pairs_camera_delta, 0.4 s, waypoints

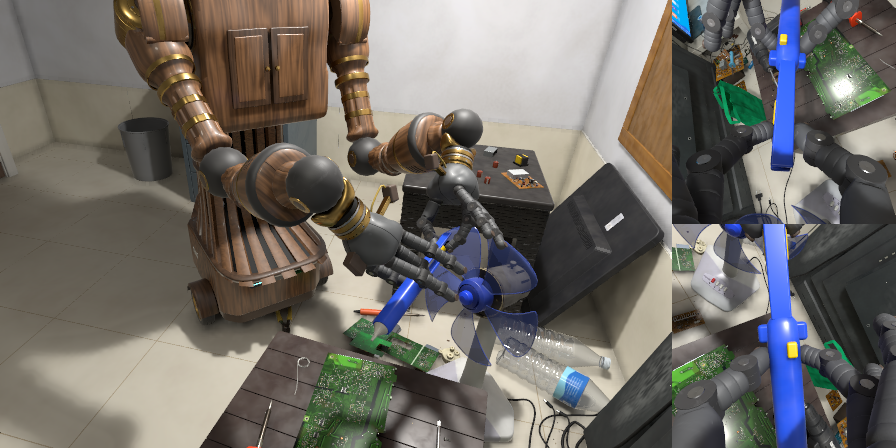R 118 90 701, 63 61 49, 67 -10 -73, 18, tips 0 -18 144, 23 78 145, 0 18 146, -23 77 145. L 185 34 772, -23 92 -32, -70 7 71, 12, tips 0 15 144, 23 -94 136, 0 -15 146, -23 -94 136. Camera 685, 3 -86 -51

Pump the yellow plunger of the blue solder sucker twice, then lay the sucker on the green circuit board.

R: position x=+0 y=+0 z=+0 rotation rx=-3.0 ry=+2.6 rz=-3.6 grip=-14 thumb thumb_x=+0 thumb_y=+29 thumb_z=-15 index index_x=+0 index_y=+0 index_z=+0 middle middle_x=+0 middle_y=-43 middle_z=-27 ring ring_x=+0 ring_y=+0 ring_z=+0 | L: position x=-7 y=+8 z=-12 rotation rx=+7.3 ry=-6.5 rz=+6.7 grip=+33 thumb thumb_x=+0 thumb_y=+18 thumb_z=+0 index index_x=+0 index_y=-8 index_z=-5 middle middle_x=+0 middle_y=-15 middle_z=+0 ring ring_x=+0 ring_y=-8 ring_z=-5
